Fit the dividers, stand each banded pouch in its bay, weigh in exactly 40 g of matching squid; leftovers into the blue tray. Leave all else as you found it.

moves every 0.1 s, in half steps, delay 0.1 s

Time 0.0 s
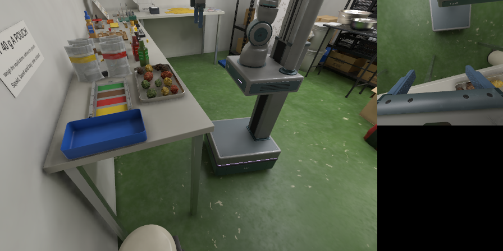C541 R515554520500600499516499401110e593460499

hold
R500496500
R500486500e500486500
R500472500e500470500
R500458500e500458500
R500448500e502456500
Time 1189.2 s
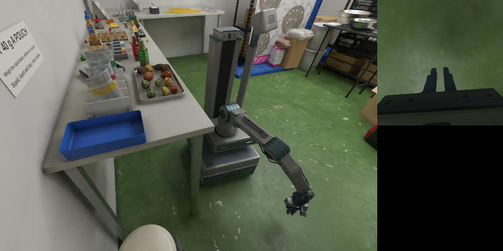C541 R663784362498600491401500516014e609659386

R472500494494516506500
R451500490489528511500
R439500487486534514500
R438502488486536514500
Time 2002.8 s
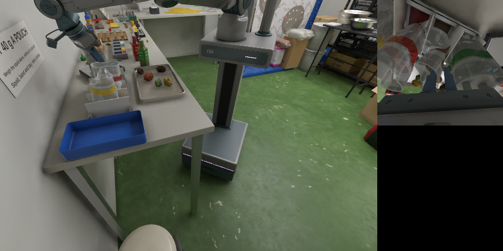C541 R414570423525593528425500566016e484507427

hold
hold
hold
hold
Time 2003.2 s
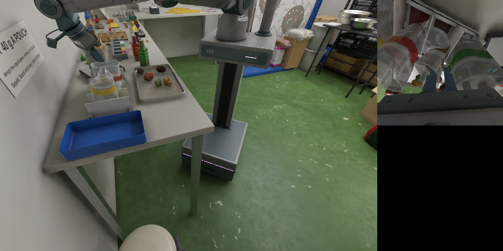C541 R414570423525593528425500566016e484507427

hold
hold
hold
hold
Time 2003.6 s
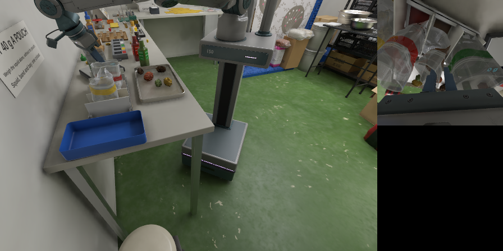C541 R414570423525593528425500566016e484507427

hold
hold
hold
hold
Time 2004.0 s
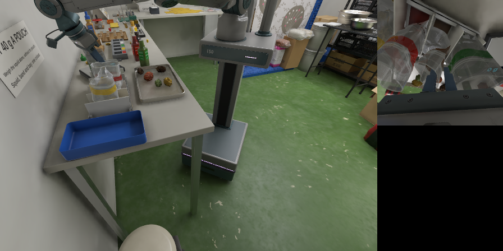C541 R414570423525593528425500566016e484507427

hold
hold
hold
hold
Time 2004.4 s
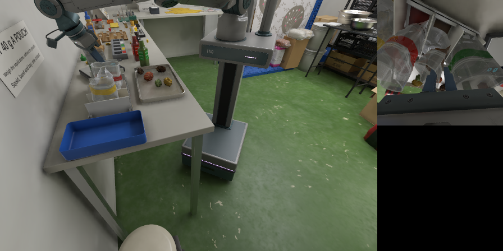C541 R414570423525593528425500566016e484507427

hold
hold
hold
hold
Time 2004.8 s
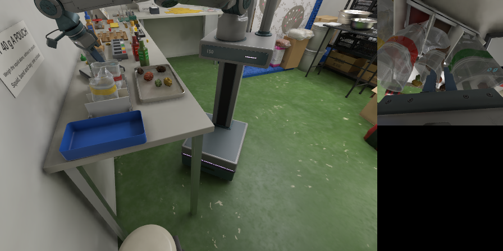C541 R414570423525593528425500566016e484507427

hold
hold
hold
hold
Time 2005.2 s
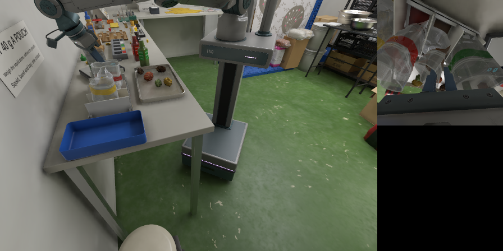C541 R414570423525593528425500566016e484507427

hold
hold
hold
hold
hold
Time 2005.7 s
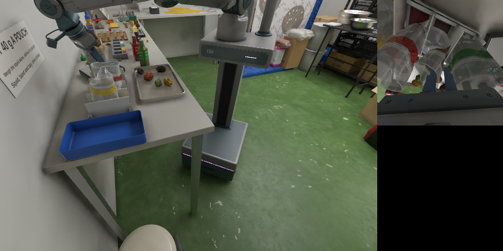C541 R414570423525593528425500566016e484507427

hold
hold
hold
hold
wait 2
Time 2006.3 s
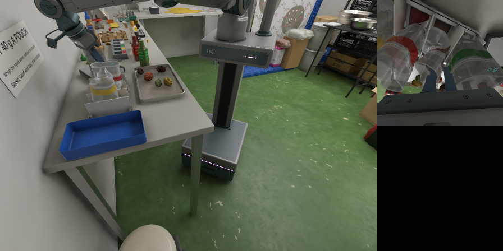C541 R414570423525593528425500566016e484507427

hold
hold
hold
hold
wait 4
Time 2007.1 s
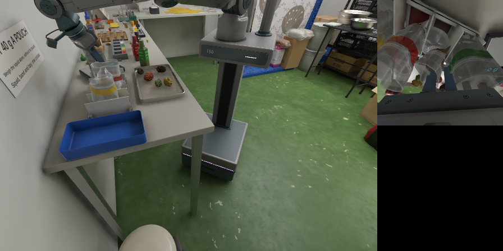C541 R414570423525593528425500566016e484507427

hold
hold
R500500500498502501500
R505502502489506509500
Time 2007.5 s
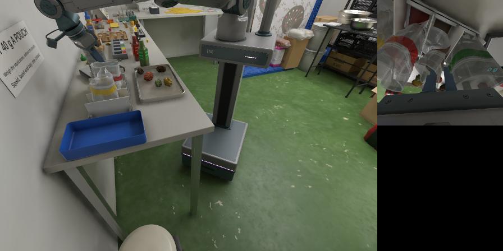C541 R414570423525593528425500566016e484507427

R512502503478510520500
R518502505474514526500
R518502505476514526500
R509502505485508515500
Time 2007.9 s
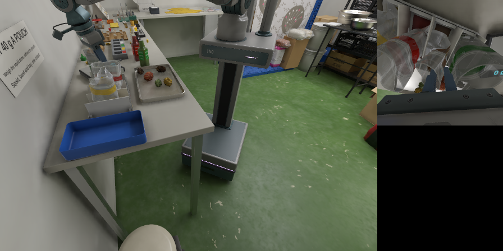C541 R416571424514598513431500572016e493498421

R503500503
hold
hold
hold
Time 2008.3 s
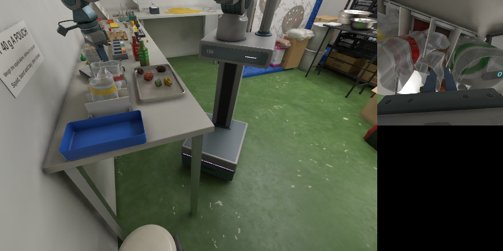C541 R417571424509599508432500574016e497493419

hold
hold
hold
hold
